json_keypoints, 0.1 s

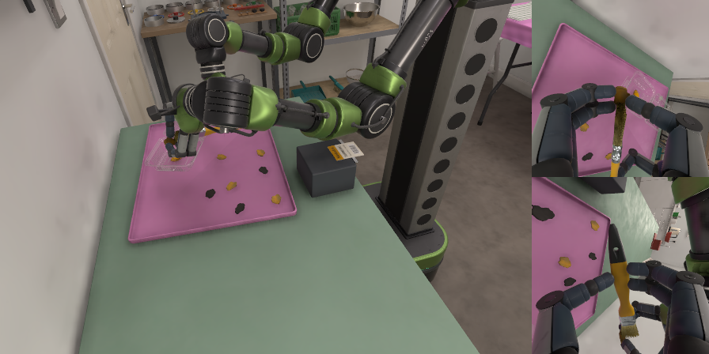R 597 223 999, -15 85 -51, -26 46 85, 15, tips 0 -16 129, 12 16 130, -12 16 130. L 740 252 1013, 50 -37 -78, 15 -85 50, 11, tips 0 15 129, 12 -14 131, -12 -13 131. Base. Camera 663 900 1411, -14 -75 -64, -97 25 -7
{"right": {"points": [614.2, 121.4, 1059.2, 601.1, 215.3, 983.7, 592.0, 231.4, 1013.4], "thumb": [0.0, -16.2, 128.5], "index": [11.5, 15.9, 130.0], "middle": [-11.5, 15.9, 130.0]}, "left": {"points": [680.9, 297.2, 1107.6, 742.7, 239.2, 1021.3, 738.0, 265.6, 1005.7], "thumb": [0.0, 15.0, 128.8], "index": [11.5, -13.9, 131.5], "middle": [-11.5, -12.6, 131.0]}, "base": [0.0, 0.0, 0.000]}

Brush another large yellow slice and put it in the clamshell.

{"right": {"points": [590.6, 112.3, 1052.0, 575.2, 209.8, 983.0, 569.8, 218.9, 1000.1], "thumb": [0.0, -4.4, 121.8], "index": [11.5, 5.8, 124.8], "middle": [-11.5, 5.8, 124.3]}, "left": {"points": [680.8, 297.3, 1107.7, 741.9, 244.0, 1018.6, 738.8, 261.0, 1008.6], "thumb": [0.0, 9.2, 125.3], "index": [11.5, -8.9, 128.8], "middle": [-11.5, -9.2, 129.6]}, "base": [-0.2, 0.0, 0.000]}
